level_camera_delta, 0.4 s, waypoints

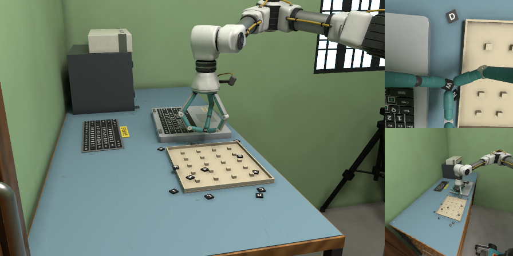R 39 393 1051, 0 100 -1, -26 0 -97, 15, tips 0 -12 167, 12 7 168, -13 7 168. Base. Camera 415, 0 33 95, 100 0 0

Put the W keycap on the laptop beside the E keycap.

R433500573500597500485t500502499i493498496m507498497 B500500500
